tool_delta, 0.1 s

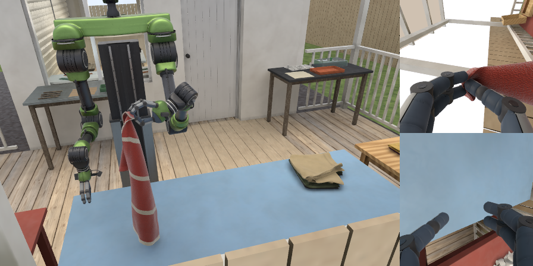R -584 911 1114, 12 87 -48, 21 -50 -84, 50, tips 0 -34 146, 12 33 147, -12 32 147. L -264 408 982, -81 -21 -55, -18 98 -12, 0, tips 0 6 142, 12 -6 144, -12 -6 144. Base. Camera 1857, -2 45 89, 100 4 0

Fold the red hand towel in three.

R500500500500500500501t500500500i500500500m500500500 L500500500500500500501t500483490i500514493m500514493 B500500500
